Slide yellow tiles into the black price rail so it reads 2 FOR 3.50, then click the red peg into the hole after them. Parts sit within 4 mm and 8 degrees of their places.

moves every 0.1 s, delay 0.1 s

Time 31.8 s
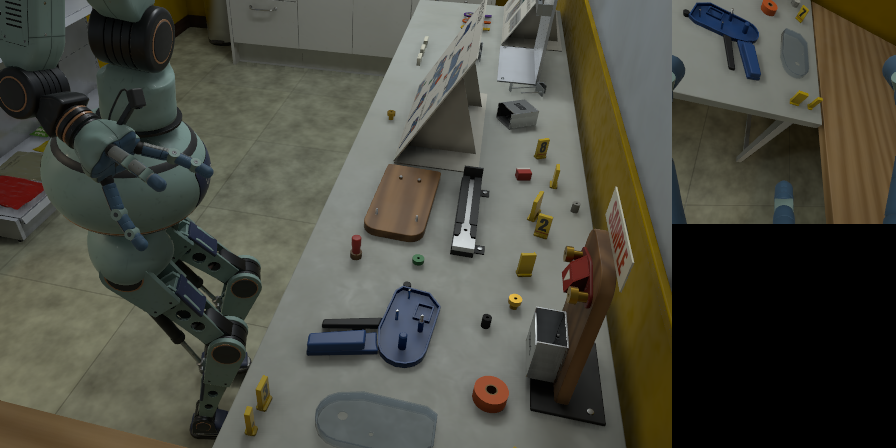C538 R440617414579546458453500412142t500418647i571541647m429541647e408508470

hold
B504501495
B513502482
B526504465
B537506450
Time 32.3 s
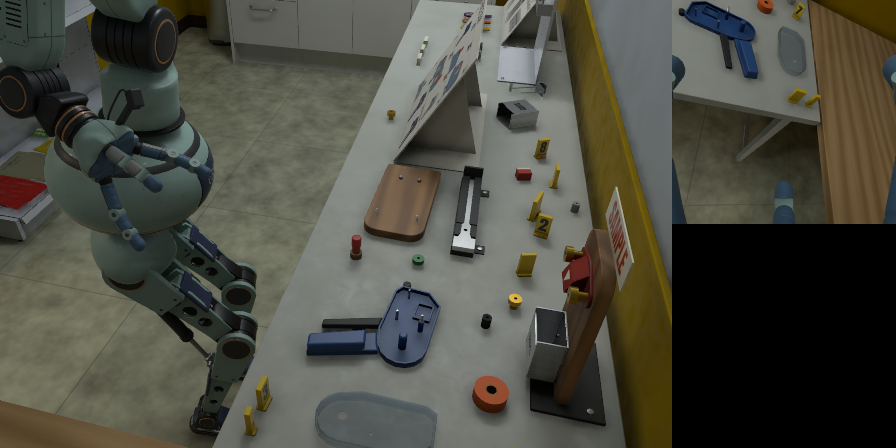C538 R440617414577545455449501414142t500418647i571541647m429541647e411509472

B545507440
B549507435
B549507435
B544506441
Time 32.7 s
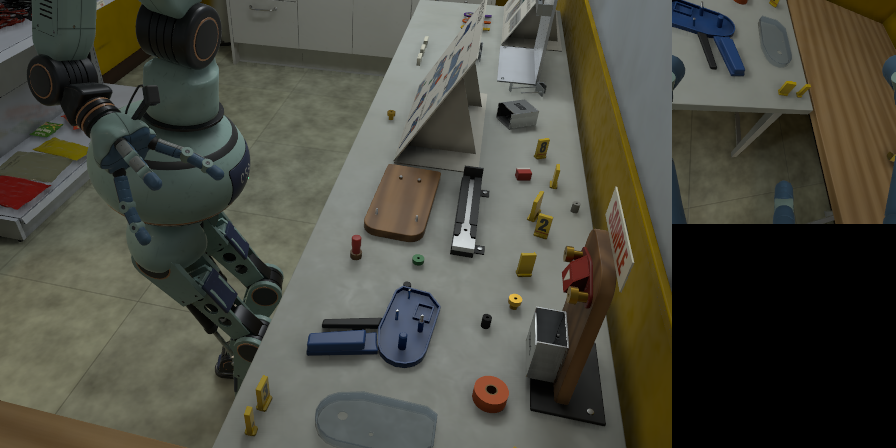C538 R442617415568545442435500424142t500418647i571541647m429541647e421508476

B536505450
B525504466
B512502483
hold
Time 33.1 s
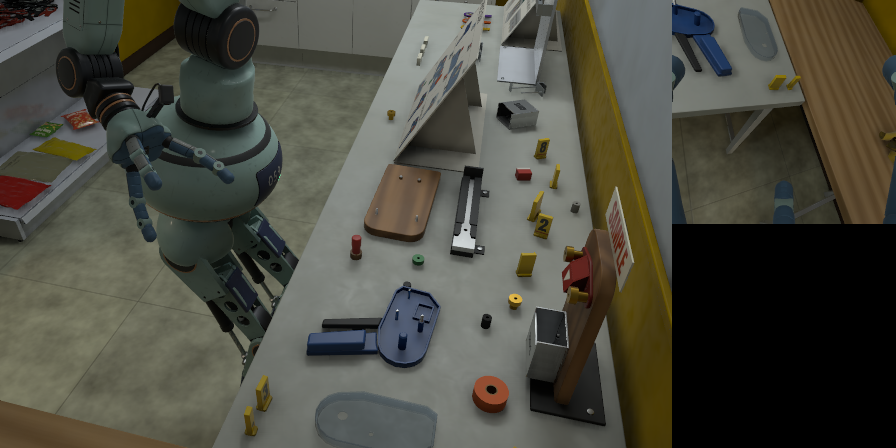C538 R443617416560546434426500433142t500418647i571541647m429541647e431508479

hold
hold
hold
hold
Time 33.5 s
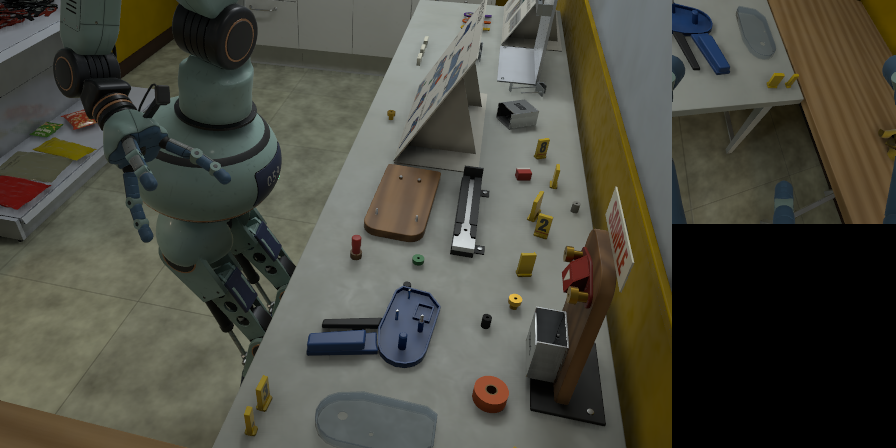C538 R442617415560546434426500433142t500418647i571541647m429541647e431509479

hold
hold
R505500499503500503500t500508500i493496500m507496500
R513501499507499506500t500512500i490494500m510494500
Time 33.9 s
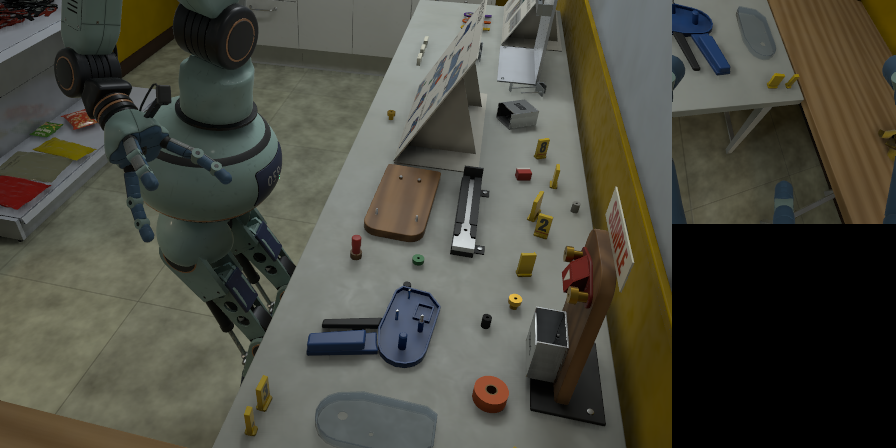C538 R443617415559548435426500433142t500420647i569540647m431540647e433508480

R523503500510497510500t500511500i490495500m510495500
R532503501512496514500t500508499i491495499m509495499
R540503505512494518500t500506500i491495500m509495500
R546502510510491519500t500505500i491494500m509494500
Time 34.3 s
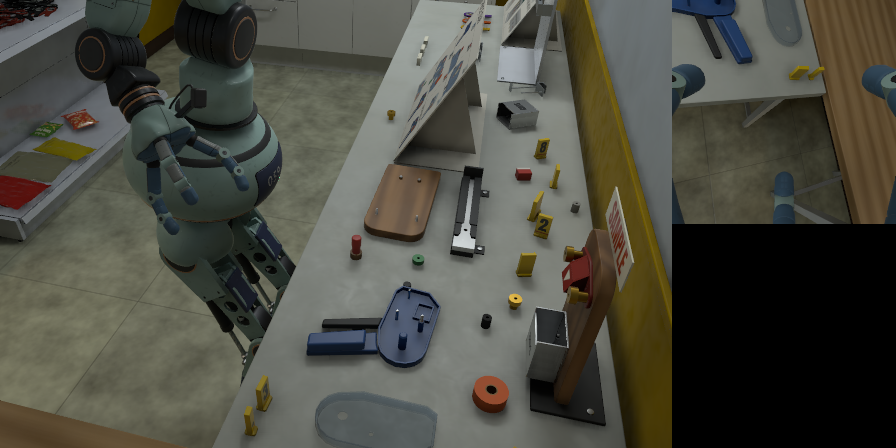C538 R454619416552565445429498430117t500432647i557533647m443533647e444505487

R549502514506487518500t500506500i490494500m510494500
R549502517504485517500t500507500i490494500m510494500
R549502519503484516500t500508500i490494500m510494500
R549501519502483514500t500508500i490494500m510494500
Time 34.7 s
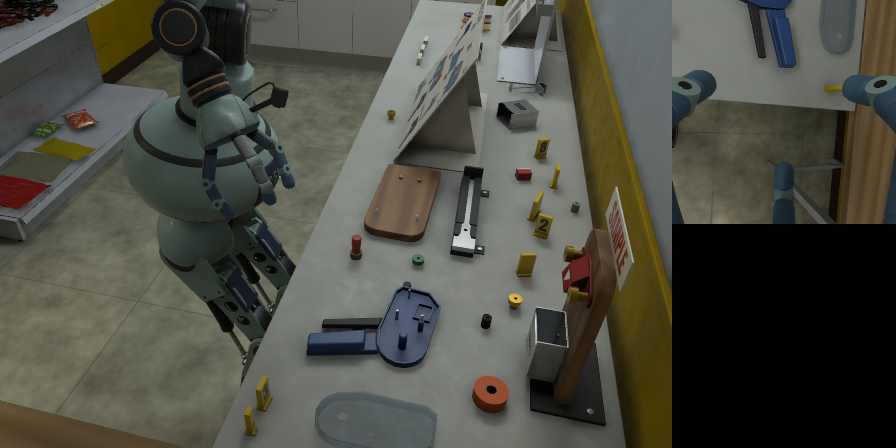C538 R475620423541582460445487417094t500440647i546526647m454526647e455502501

R549502519502482513500t500508500i490494500m510494500
R549503519503482513500t500508500i489494500m511494500
R549503519503481512500t500508500i489494500m511494500
R549505519502479511500t500511500i495497500m505497500
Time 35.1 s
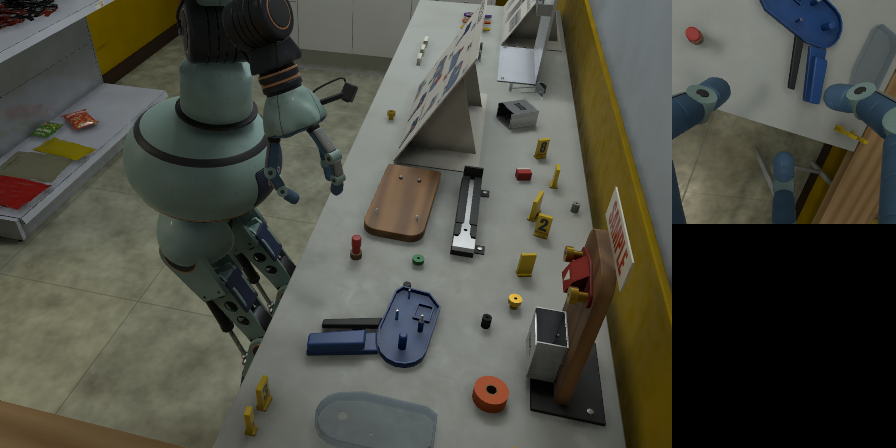C538 R496621432531591472473481406069t500450647i534519647m466519647e459501506

R549507518502477510500t500512500i495497500m505497500
R550508517501476509500t500512500
R549510516500475507500t500502499i496498499m504498499
R549512515499473506500t500510497i485491494m515491494
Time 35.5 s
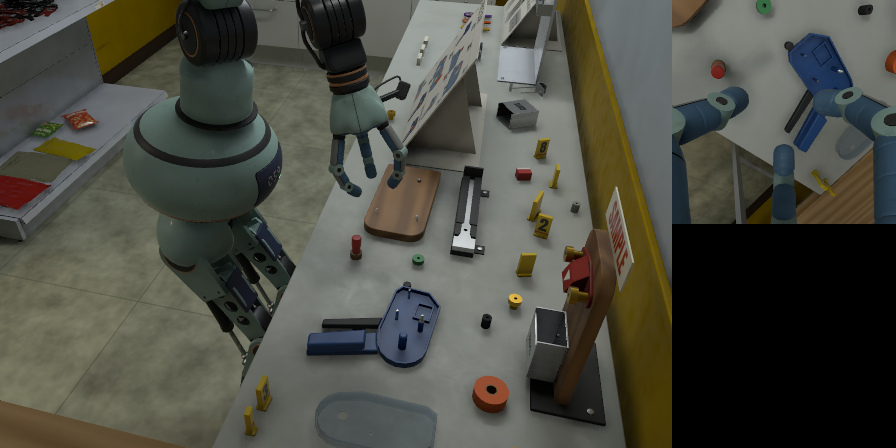C538 R520625441524596484514480403050t500464647i527516647m473516647e468504500

R548515514498471505500t500503499i496498499m504498499
R547517512496470503500t500512498i489494496m511494496
R547518512495468502500t500500502i507504503m493504503
R547519511495468502500
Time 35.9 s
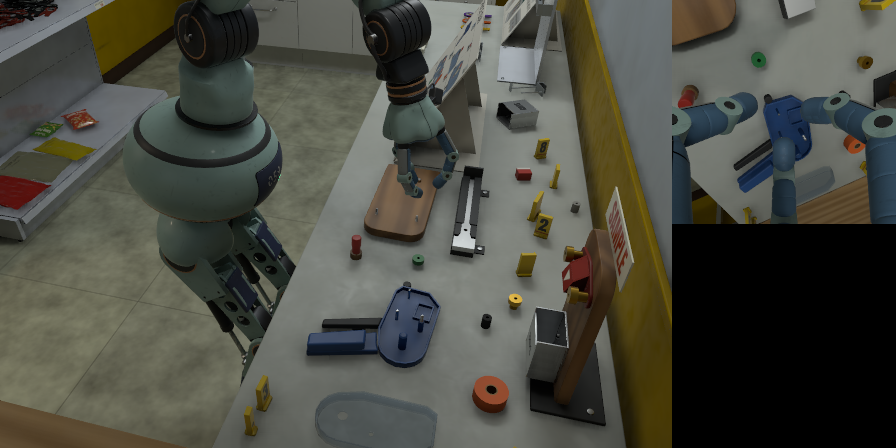C538 R538631446523597488551478417031t500472645i518510644m482511644e477509495

R547519510494468502500
R548518511495469502500
R549516512497471504500i502501500m498501500
R550514512499473505500
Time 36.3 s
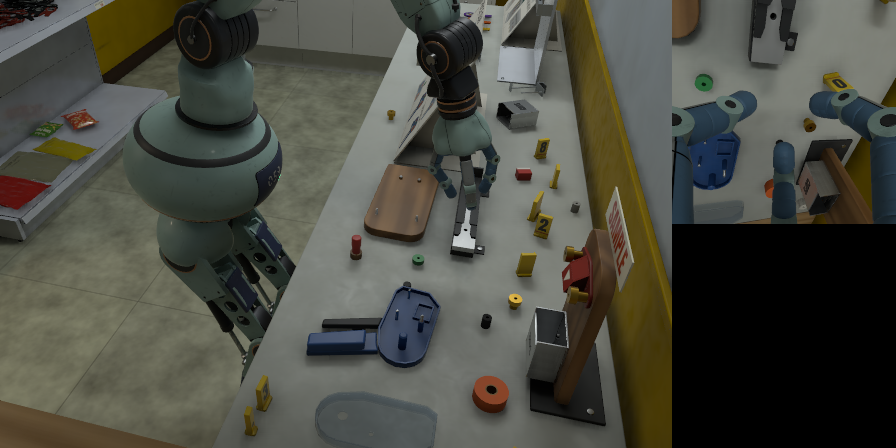C538 R562640452522597493586477455045t500469647i526515647m474515647e495519490

R550511512501476507500
R550508513503479509500
R551507513505481510500
R550507513507483510500
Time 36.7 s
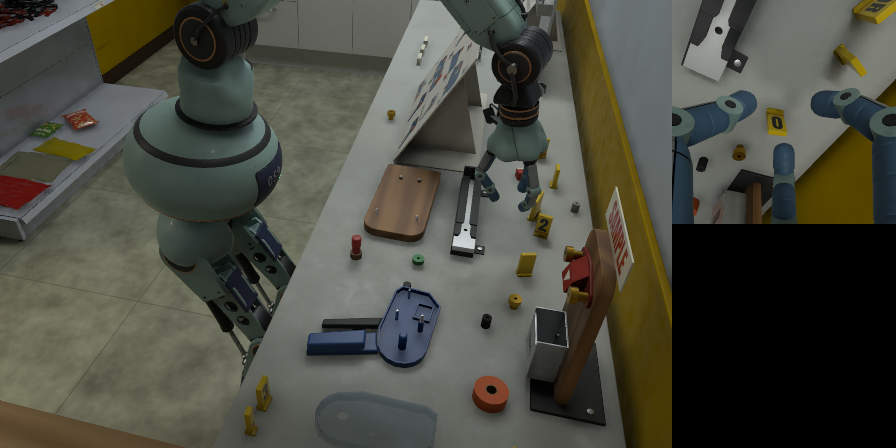C538 R583644458510600502599491486046t500469647i527515647m473515647e511535488

R545509512507485509500
R537511511506488508500
R521514508504493504500
R508515504501497501500
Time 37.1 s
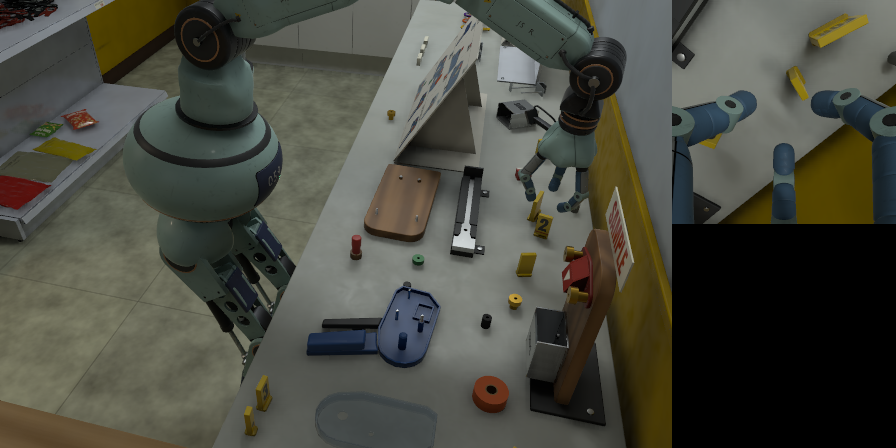C538 R598649463496599512600504503046t500469647i527515647m473515647e524557486

R502509501500499499500
hold
hold
R500500500
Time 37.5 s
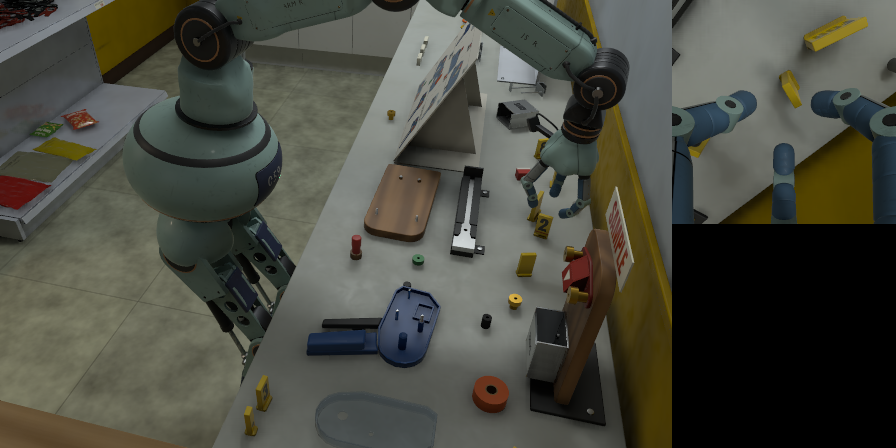C538 R598651463496599512600503504046t500469647i527515647m473515647e525559486

R500502500t500506500i496498500m504498500
R501508501
R502515502500501500500t500506500i496498500m504498500
R502521504t500506500i496498500m504498500
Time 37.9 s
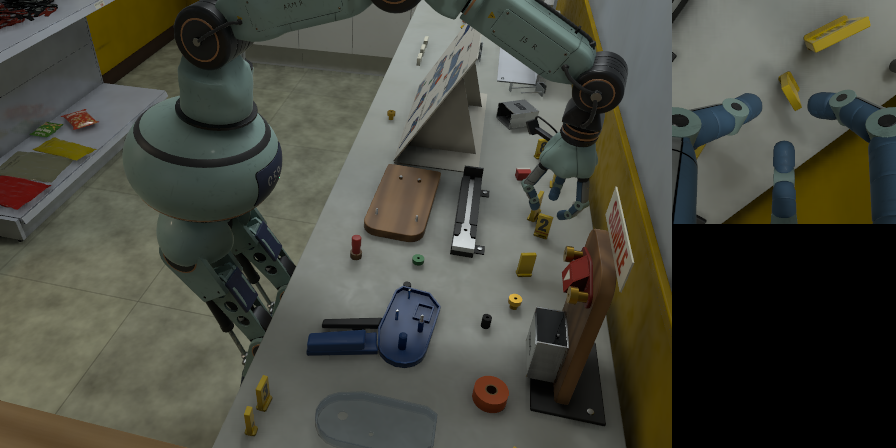C538 R598654463497599512600503504038t500474647i524514647m476514647e525560486

R501525504500501500500t500506500i496498500m504498500
R500524503t500506500i496497500m504497500
R499518502t500506500i496497500m504497500
R499510501t500506500i496497500m504497500
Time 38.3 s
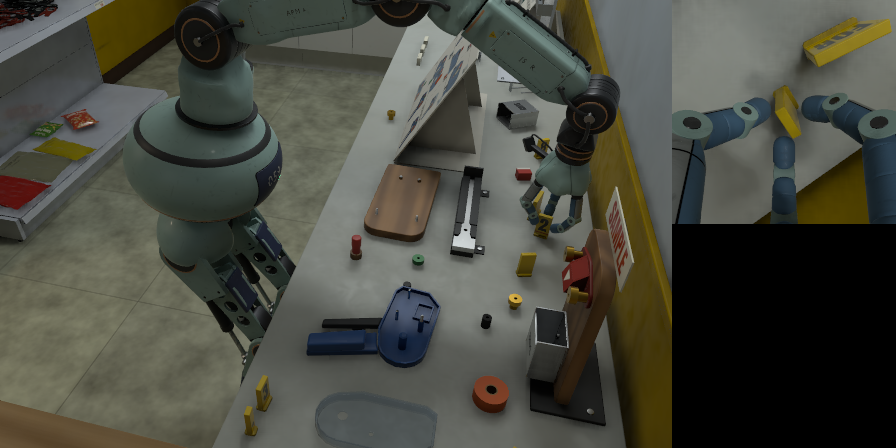C538 R599664465496599512600503503027t500481647i520511647m480511647e527565486

Rt500506500i496498500m504498500
Rt500506500i495498500m504498500
Rt500506500i495498500m505498500
Rt500506500i495497500m505498500
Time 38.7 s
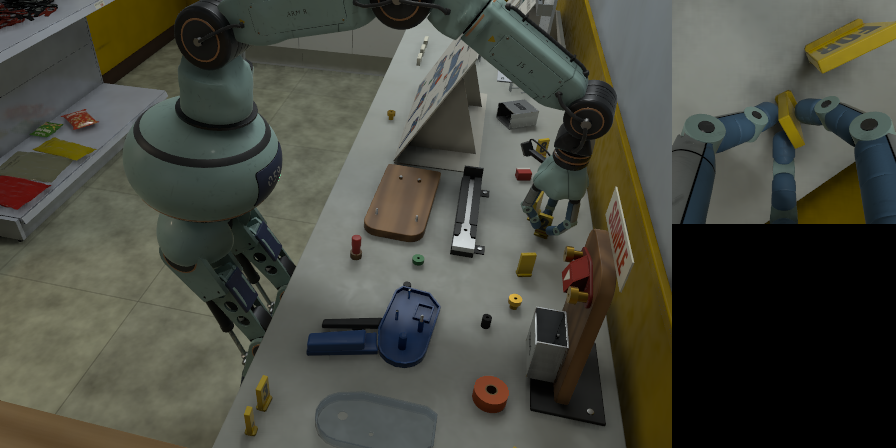C538 R599665465497599512600503503015t500488647i515509647m485509647e528566486

Rt500506500i498498500m505497500
Rt500500499i500499499m505497499
Rm505497500
Rm505497500
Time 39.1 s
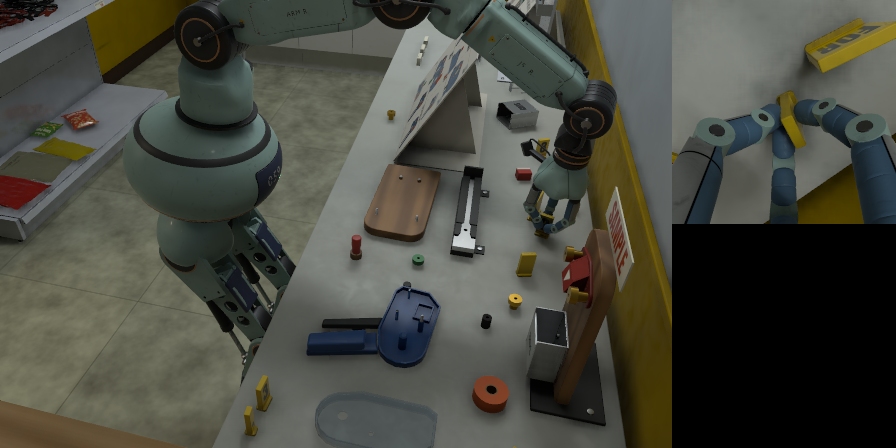C538 R599665465497599512600503503009t500491647i515509647m490505647e528566486

Rm505498500
Rt500501499i498499499m502499499
Rt500509496i488494494m511494493
Rt500516491i479488487m520489485
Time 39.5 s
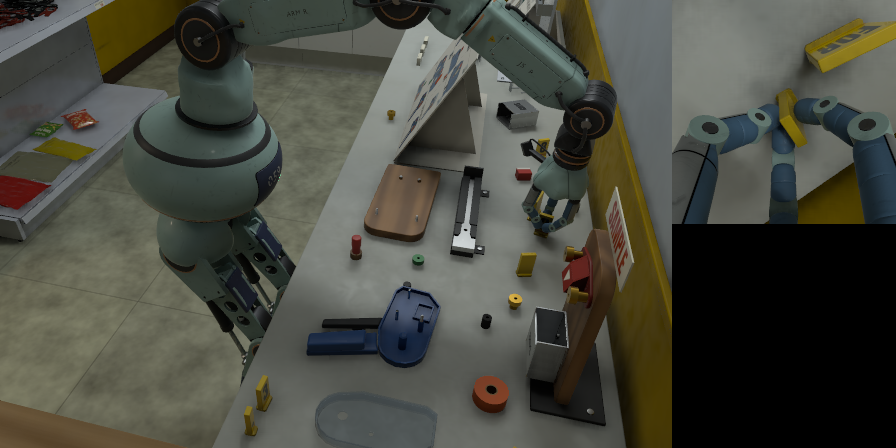C538 R599665465497599512600503503006t500491646i514508647m493503647e528566486

Rt500520487i473485481m525486479
R500498500t500519488m524487480
R500492500i475485482
R500483500
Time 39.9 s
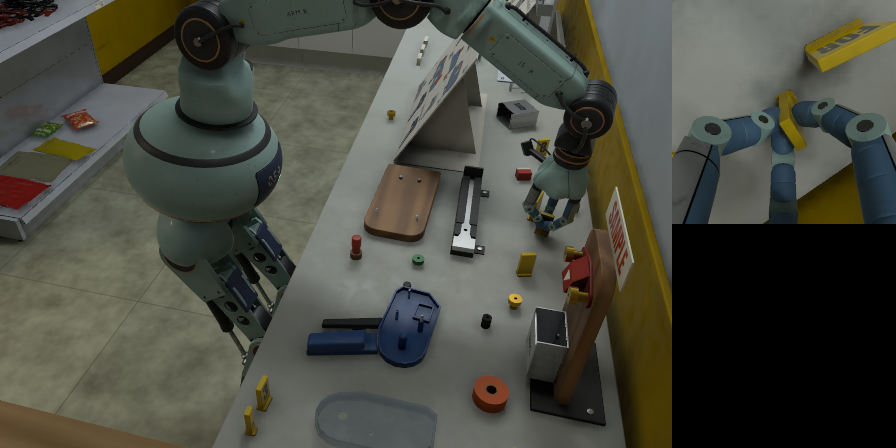C538 R599664465497599512600503503002t500493645i513507646m494502645e527565486

R500471500500501500500
R497464499499503500500
R488465497497511498500
R478473495496520495500
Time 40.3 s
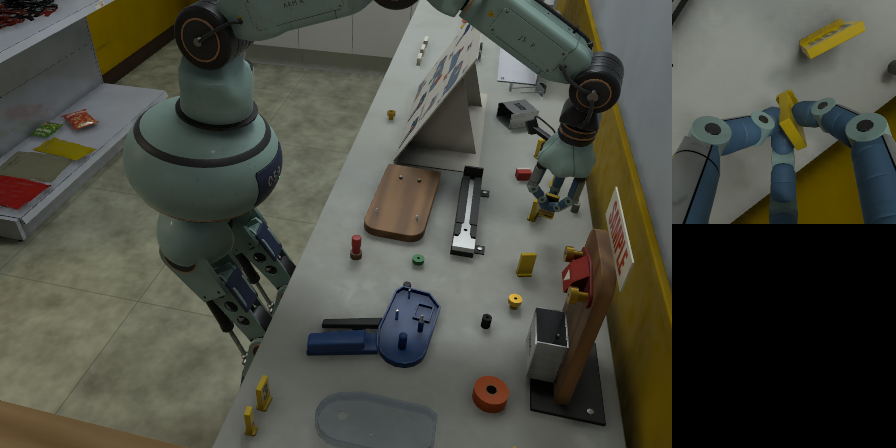C538 R598652465498599510600502499002t500493645i513507646m494502645e525559487

R470483493495527492500
R465492492495532491500
R463497492497534493500
R462499492501535495500
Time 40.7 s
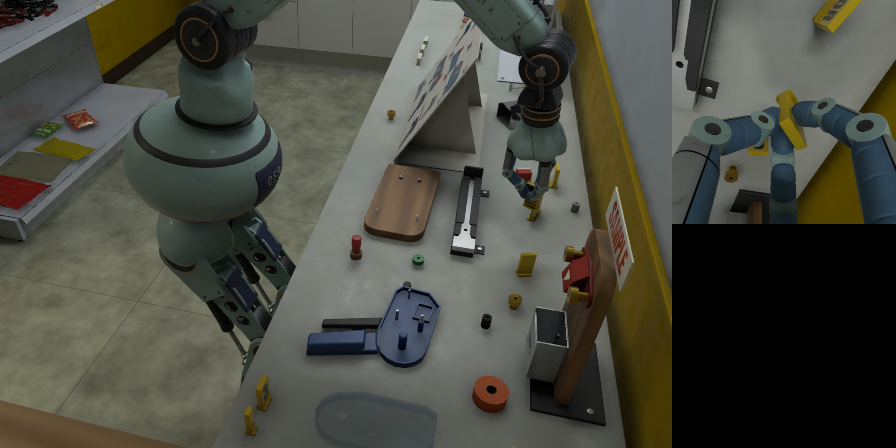C538 R583645461514599500587488452002t500493645i513507646m494502645e510533490

R463500491505534499500
R464501490507533502500
R465503490509533505500
R467505491510532507500
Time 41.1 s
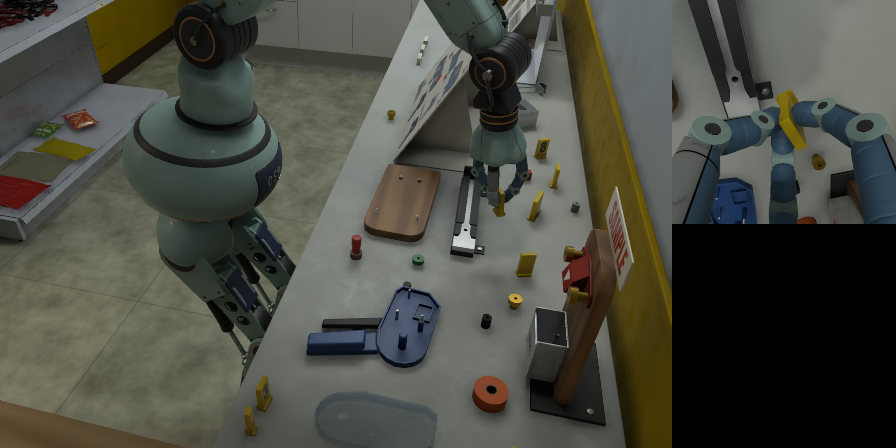C538 R569646457514599502557493418002t500493645i513507646m494502645e504527489

R474514493508524507500
R482523495505516505500
R492524498503508503500
R497520499501503501500
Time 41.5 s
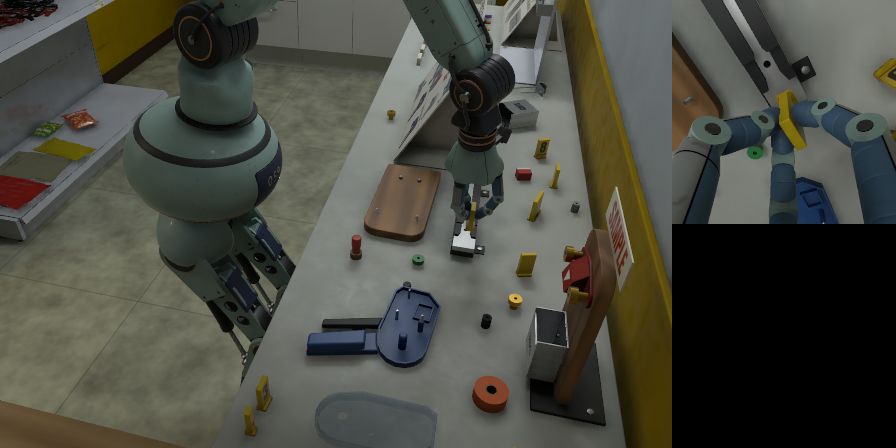C538 R559653455508599508528506404002t500493645i513507646m494502645e503529484

R499511500
hold
hold
hold
R500503502497499501500
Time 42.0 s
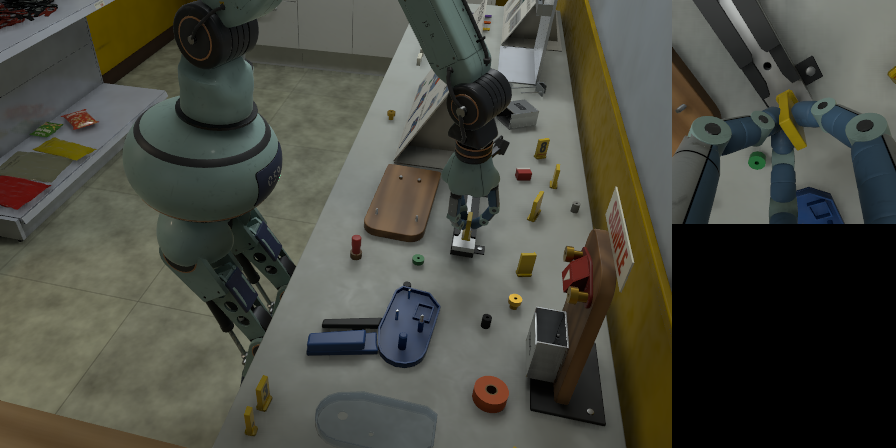C538 R558657455508599509527506404002t500493645i513507646m494502645e505531483

R500506505495499501500
R501507507496499501500
R502505507497499500500
R502503508
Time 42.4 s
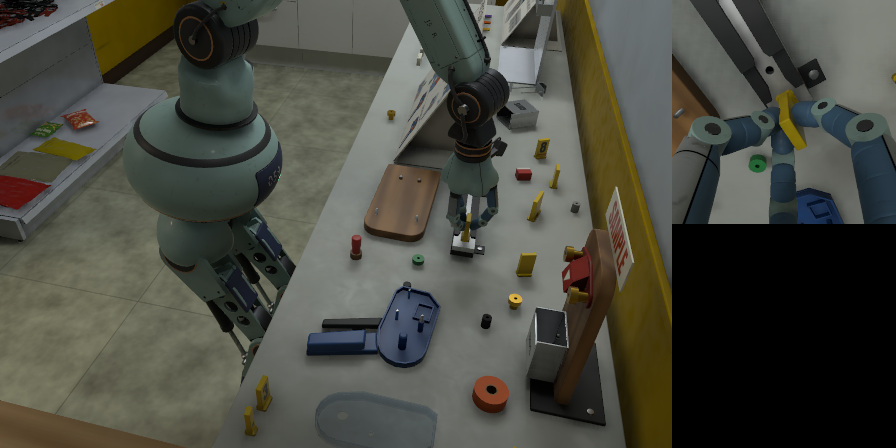C538 R559659457506600504529502404002t500493645i513507646m494502645e506532485

R502500510
R502500511
R503500511
R502501508
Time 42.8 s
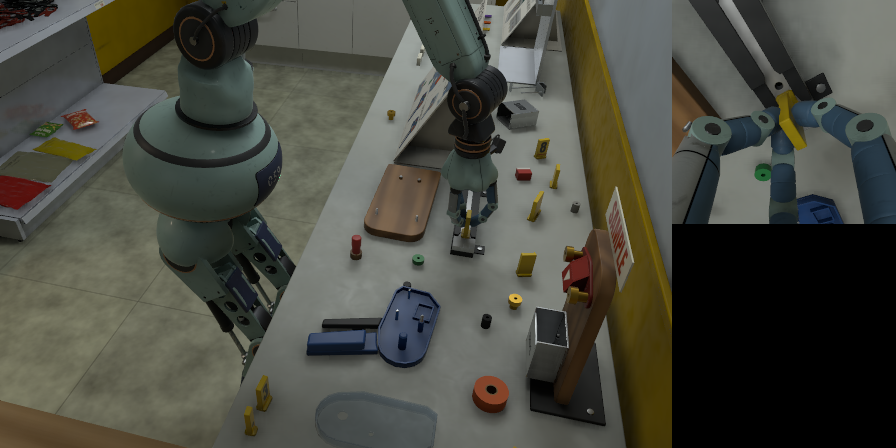C538 R559659461507600502529500404002t500493645i513507646m494502645e507531487

R502501505
R501502503
R501502502
R501501506
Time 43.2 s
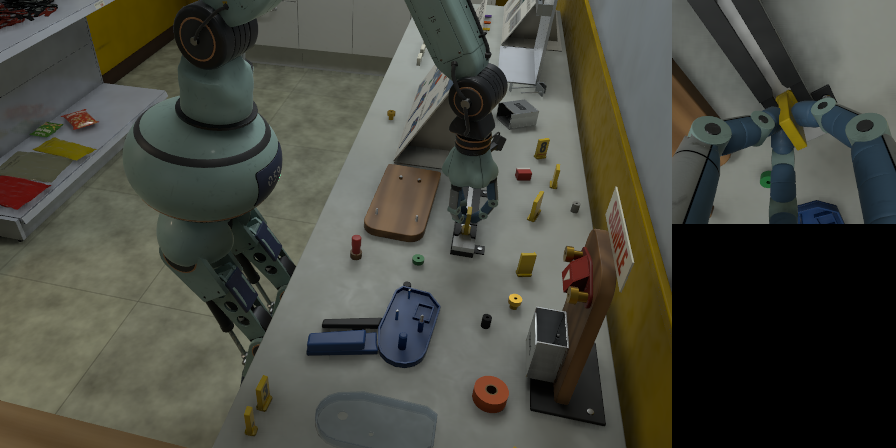C538 R560660463507600503529500404002t500493645i513507646m494502645e507531488

R503500511
R505500519
R507499526
R508499531
